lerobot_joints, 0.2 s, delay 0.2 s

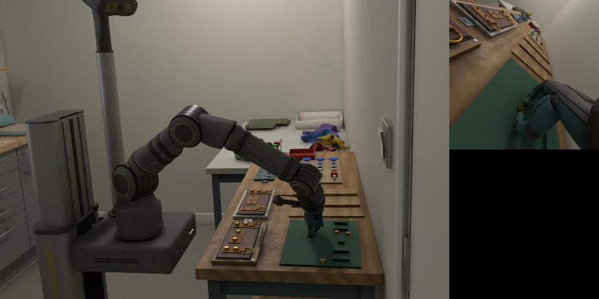R joints 26 45 20 79 27 58 -102, 549 3 7, 0 0 -100, 25 97 0, 10, tips 15 23 91, 14 55 92, 5 37 62. Torso joints 526. Base. Camera 585 -1309 546, -19 96 -22, 98 19 -6
{"j1.pos": 25.7, "j2.pos": 45.2, "j3.pos": 19.8, "j4.pos": 78.9, "j5.pos": 27.3, "j6.pos": 58.4, "j7.pos": -101.8, "grip.pos": 12, "thumb_x.pos": 14.5, "thumb_y.pos": 23.5, "thumb_z.pos": 90.5, "index_x.pos": 14.4, "index_y.pos": 55.4, "index_z.pos": 91.5, "middle_x.pos": 5.2, "middle_y.pos": 36.7, "middle_z.pos": 62.2, "t1.pos": 525.6, "forward.pos": 0.0, "left.pos": 0.0, "turn_left.pos": 0.0}

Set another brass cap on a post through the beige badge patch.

{"j1.pos": 25.7, "j2.pos": 45.5, "j3.pos": 19.8, "j4.pos": 79.0, "j5.pos": 27.3, "j6.pos": 58.0, "j7.pos": -102.1, "grip.pos": 6, "thumb_x.pos": 14.5, "thumb_y.pos": 27.5, "thumb_z.pos": 90.5, "index_x.pos": 14.4, "index_y.pos": 51.4, "index_z.pos": 91.5, "middle_x.pos": 5.6, "middle_y.pos": 36.6, "middle_z.pos": 62.0, "t1.pos": 525.6, "forward.pos": -0.1, "left.pos": 0.0, "turn_left.pos": 0.0}
